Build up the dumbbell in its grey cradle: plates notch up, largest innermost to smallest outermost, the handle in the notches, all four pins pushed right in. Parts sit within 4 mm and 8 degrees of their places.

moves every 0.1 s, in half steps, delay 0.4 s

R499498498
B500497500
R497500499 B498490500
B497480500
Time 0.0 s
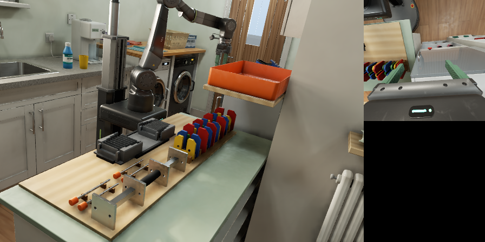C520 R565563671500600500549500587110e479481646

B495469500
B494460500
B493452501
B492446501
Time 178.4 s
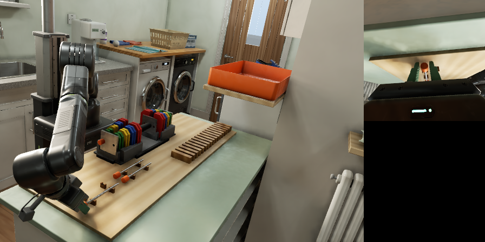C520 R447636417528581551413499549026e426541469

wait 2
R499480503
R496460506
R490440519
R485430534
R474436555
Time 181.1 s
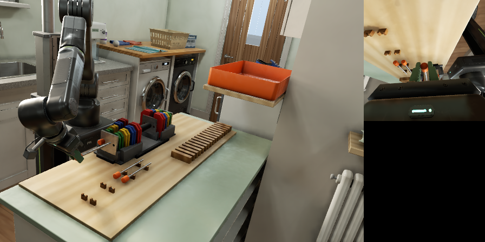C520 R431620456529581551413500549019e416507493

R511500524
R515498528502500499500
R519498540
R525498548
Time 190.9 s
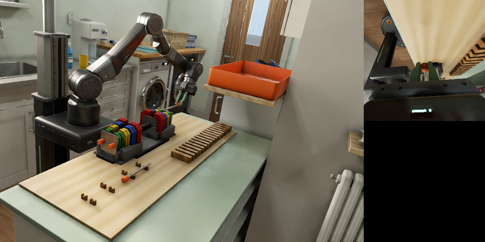C520 R511618625472581449587500451019e462515618

hold
hold
hold
R498498494
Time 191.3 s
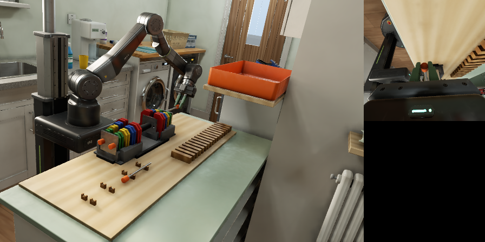C520 R510619623472582450587500451019e462515617

hold
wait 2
R499508496
R498516494
R497518493
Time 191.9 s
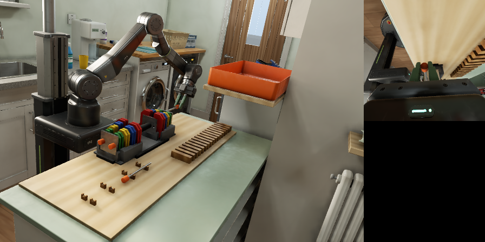C520 R510618623472582450587500451019e462514617

R495516491
R491510486
R488502481
R487498477
R486498473498502501500
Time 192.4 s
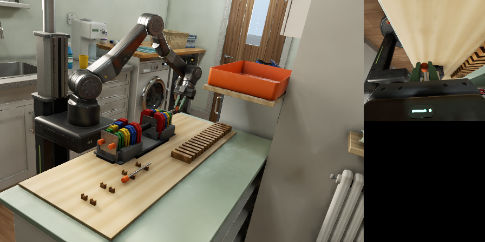C520 R510622622472582450587500451019e463516618

R480498465
R473498452
R469498446
R468498444
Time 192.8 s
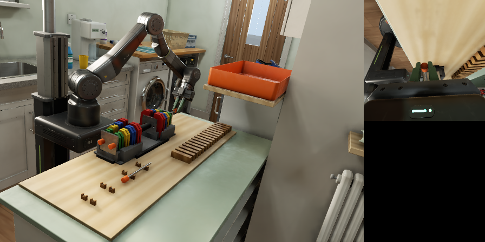C520 R507623618472582449587500451019e463514615

R468498444
R468498444
R468498444
R469498446
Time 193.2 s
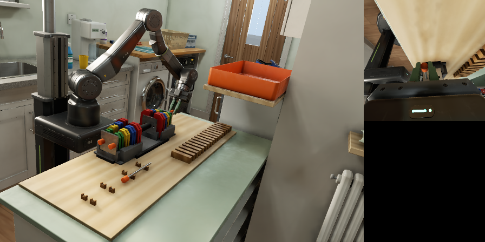C520 R502623607471581449587500450019e460508610

R475498456
R481498467
R486498475
R489500483500500500511
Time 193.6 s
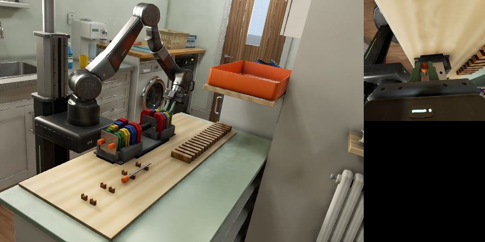C520 R495623595471581449587500450018e457503604

R494500489
hold
hold
hold
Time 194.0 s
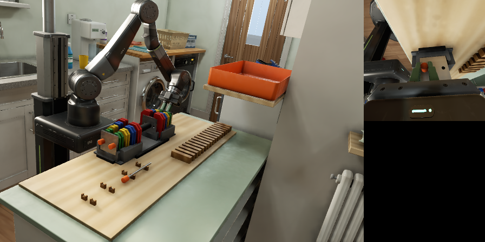C520 R491623589471581449587500450019e456501601

hold
hold
hold
R503484507
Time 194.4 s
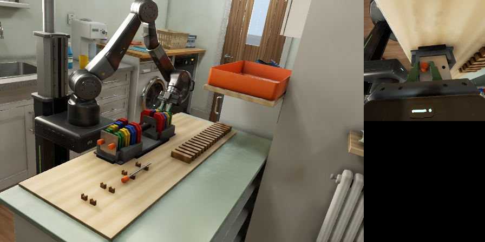C520 R491623588471581449587500450029e456501601

R508466514500498500500
R508442516500492500500
R508424510500484500497
R502424489502478499500
R496438461504472499500
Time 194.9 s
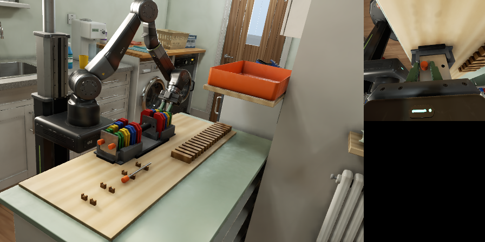C520 R492620589471581449587500451030e454500601

R492458428506464498500
R489476408510456498500
R487490398515450499500
R487498398519446499500
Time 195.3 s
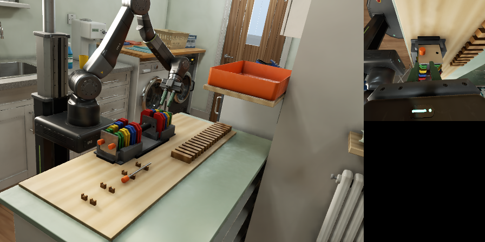C520 R492603585483583446595500469027e443491594

R486502401522442500500
R485502403525438503500
R485500409524440506500
R486500418522446507500
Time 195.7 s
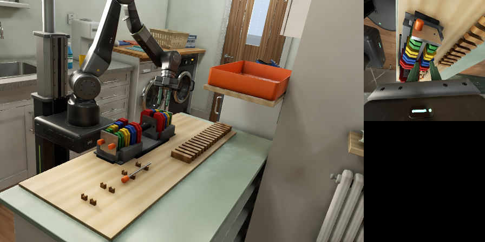C520 R490601566500588453600501502027e429483578

R487502421519446510500
R485502420514444510500
R485500420512444510500
R484500414507440508500
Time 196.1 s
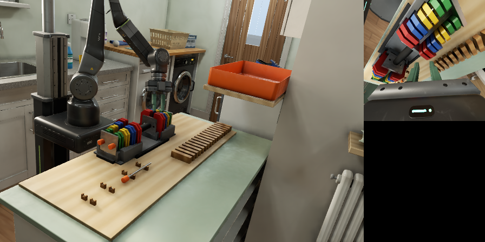C520 R487602546514595473589500546027e416480566

R485500409502436506500
R483500406498436501500
R485500405498436494500
R487500409496438489500
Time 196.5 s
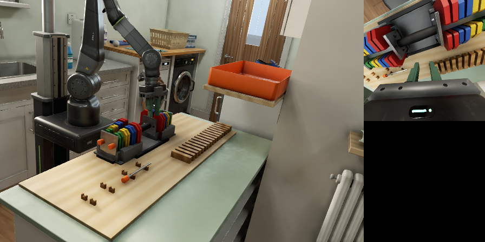C520 R483602528515598489560499580027e415479562

R490498412496440484500
R489498414499442481500
R487498415502442478500
R489498414503442475500
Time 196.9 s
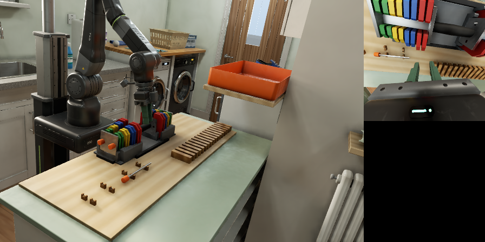C520 R480602507523597497516499599027e418480555

R487498411505442474500
R483498406509440477500
R481502405510442481500
R480510407510446486500
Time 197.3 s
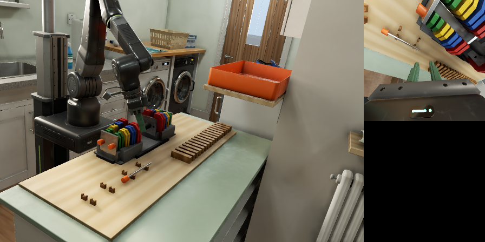C520 R477602488537592512472499596027e422483541

R481532422508452488500
R484558440506458493500
R488578464503464497500
R492586486501468497500
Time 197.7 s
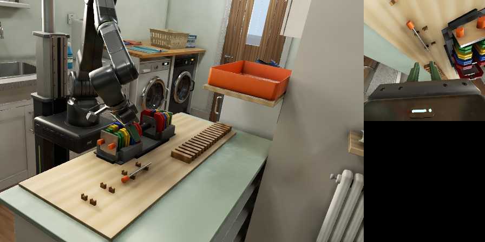C520 R473602467540584536434500575027e428494516

R495572498500480500500
R497552503500492500500
R500530504
R499516503498500501500
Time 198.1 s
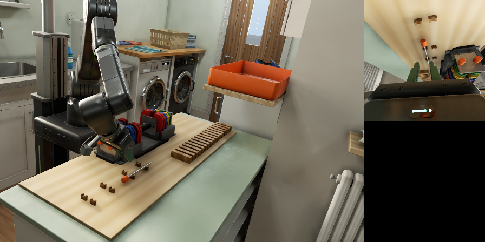C520 R470618457531581550415500552027e434509497

hold
hold
hold
hold
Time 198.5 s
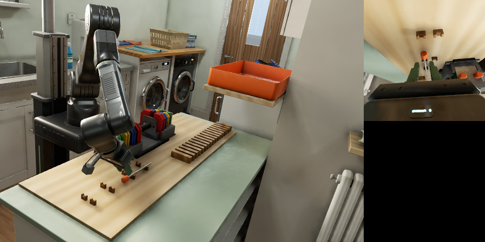C520 R470627457529581551413500549027e437513493

hold
R500498506
hold
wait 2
R501508504
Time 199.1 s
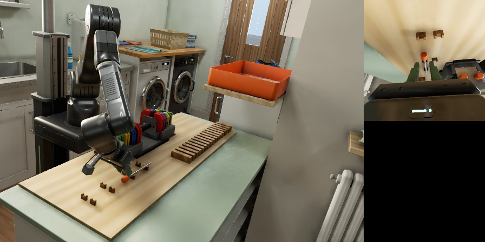C520 R470627458528581551413500549027e437513493

R500520504
R499528503
R499532503
R499528503
R499520503
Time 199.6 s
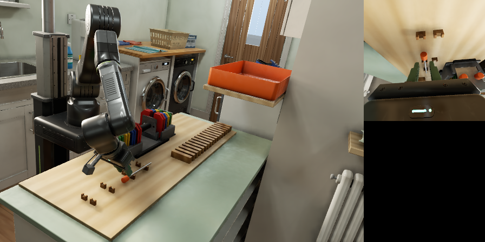C520 R470628458528581551413500549027e437514492

R501510502
hold
R499498503
R499498503500500500483
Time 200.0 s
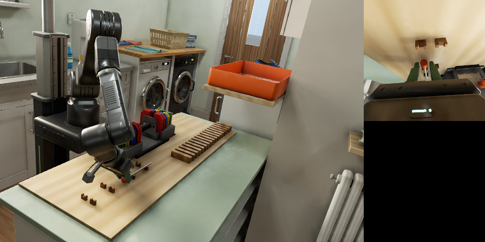C520 R470635458528581551413500549027e439518489

hold
hold
hold
hold
hold
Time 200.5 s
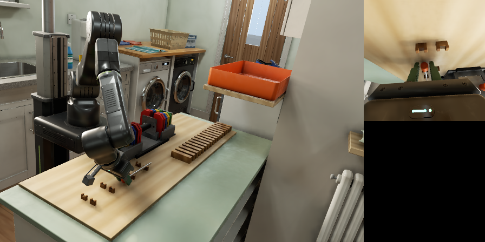C520 R470636458529581551413500549027e439518489

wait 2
R499482503
R499460503
R499434503500504500500
R502414506500510500500
R506406517500518500500
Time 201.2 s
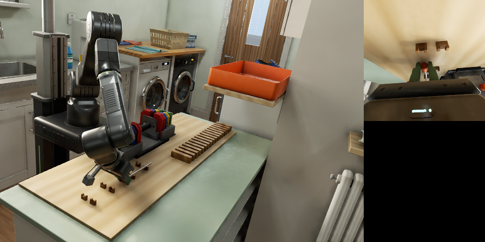C520 R470636458528581551413500549019e439517490

R512410532498526501500
R521430554498532501500
R528452575497536503500
R533476588496540506500
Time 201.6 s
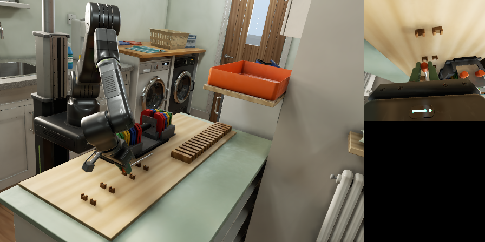C520 R471620459531582549416500554019e434507499

R535492593494542507500
R534498594491546510500
R532498595492548514500
R530500596493550515500
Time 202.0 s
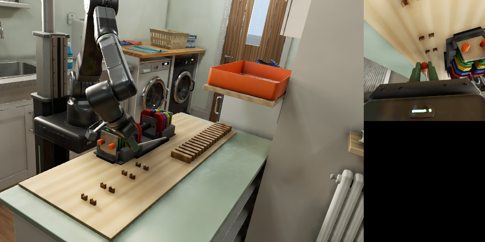C520 R476607472541583537433500574019e430493518

R529500594494552517500
R526500586496552519500
R523500579499548515500
R523500577501546513500
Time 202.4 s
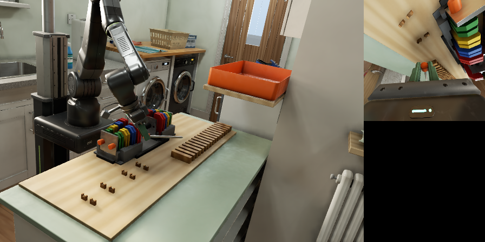C520 R484607492543589517463500593019e427484539

R523498577502548510500
R523500579504550509500
R524500581503552507500
R526500584504554505500
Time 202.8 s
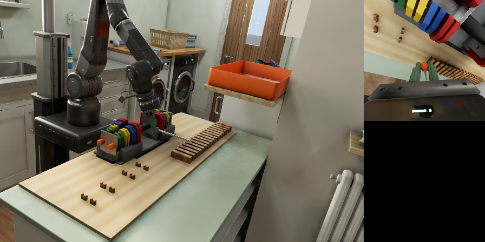C520 R490607511534594500500500600019e425482553

R528500590503558501500
R528500592501558497500
R530498591497560493500
R530498591495560491500
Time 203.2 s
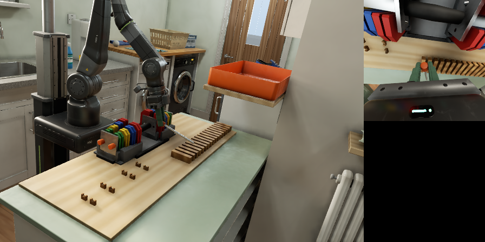C520 R496607528524596489537501593019e426481561

R531500593490560491500
R531500593486560490500
R529498594484558491500
R528498592484556491500
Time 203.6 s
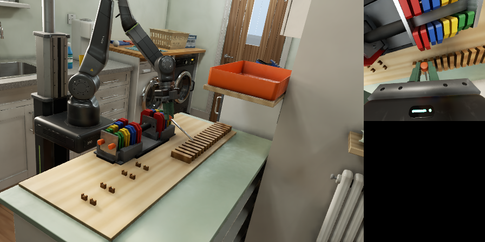C520 R502607549520595477574501567019e431483569

R527498593483554494500
R527498593484552497500
R525498595487550499500
R525498595487546501500
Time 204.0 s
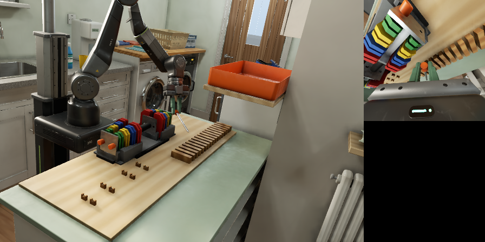C520 R509607570512591459596501529019e442488583

R525498595490542502500
R526498597494540502500
R525504593496536501500
R522514586496530501500
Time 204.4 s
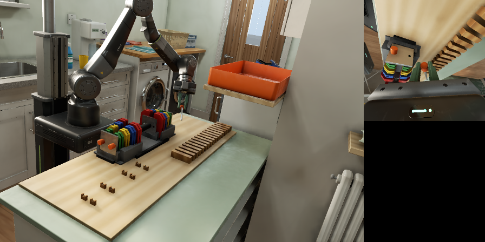C520 R516607591495585447599500490019e455499599

R513530562498524501500
R502544533500518500500
R494544507502510499500
R490536491
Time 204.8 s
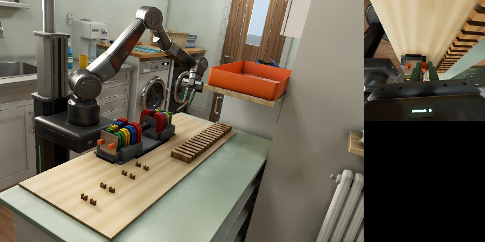C520 R522607613478582447592500461019e465513612

R491520486
R493508488
R497500493
hold
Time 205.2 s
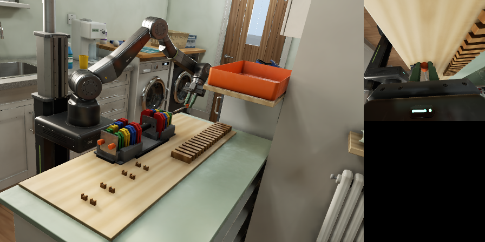C520 R523616619472581449587500451019e469519615

hold
R497498497498500501500
hold
R497500499
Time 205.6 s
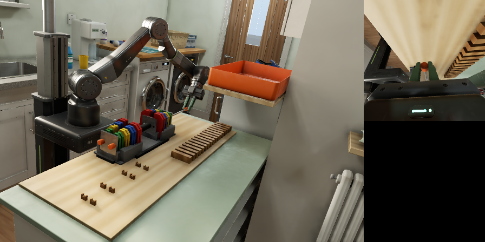C520 R522618617472582450587500451019e469519614

R497508497
R495514493
R496518489
R493516488
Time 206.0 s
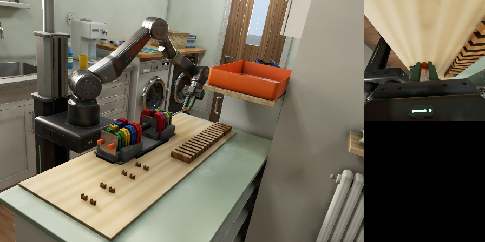C520 R522619617472581449587500451019e469519615

R490508485500502500500
R488500481
R486498475
R482498470
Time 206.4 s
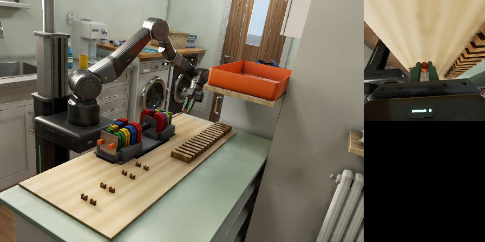C520 R521622615472581449587500451019e470520615

R476498460
R471498451
R469498446
R468498444
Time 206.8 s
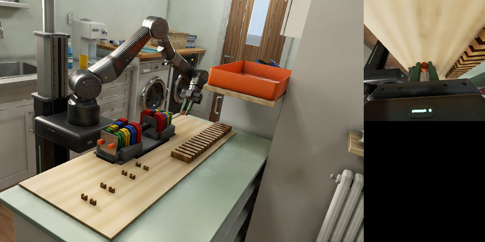C520 R518623610471581449587500451019e469517612

R468498444
R468498444
R469498446
R470498449
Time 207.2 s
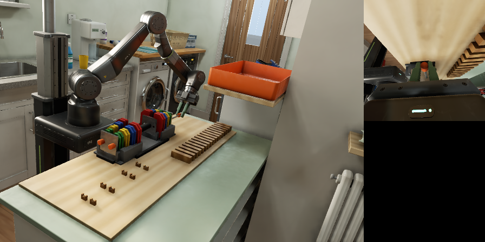C520 R512623599471581449587500451019e466511606

R475498458
R482498468
R485498478
R490498485500500500510
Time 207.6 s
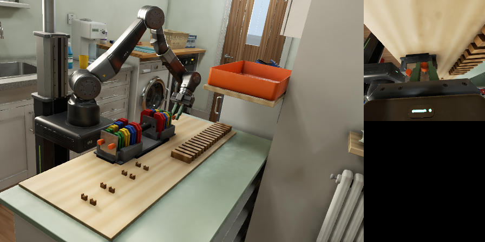C520 R505623587471581449587500451019e464506600

R495498491
hold
hold
hold
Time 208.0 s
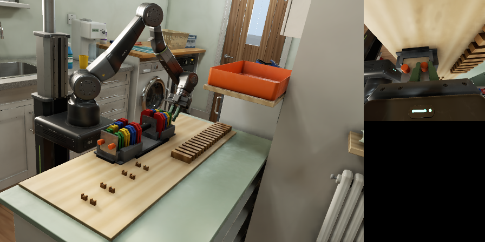C520 R502623582471581449587500451019e462504598

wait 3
R496500495
hold
hold
R501484502
R504466511500500500540
R506440517500500500540
